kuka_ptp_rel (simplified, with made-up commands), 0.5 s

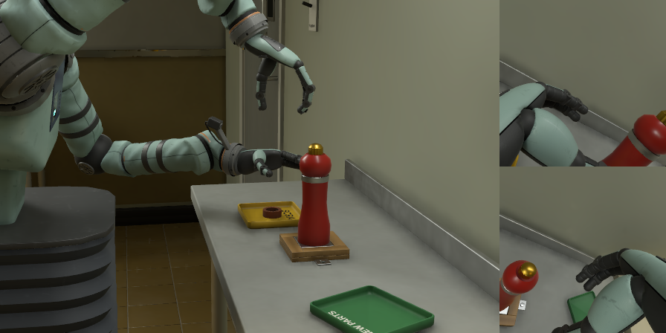R joints 133 43 -103 113 120 -100 155, 461 -54 263, 0 0 -100, 85 -52 0, 55, tips 12 6 105, 20 73 105, 6 73 105. L joints 19 37 -29 115 24 -21 109, 500 73 122, 25 -96 -12, -97 -25 0, 65, tips 12 -1 105, 20 -78 106, 5 -78 105. Torso joints 227. Base. Camera 206 -1168 428, 17 96 -23, 98 -18 0

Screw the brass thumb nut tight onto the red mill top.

END
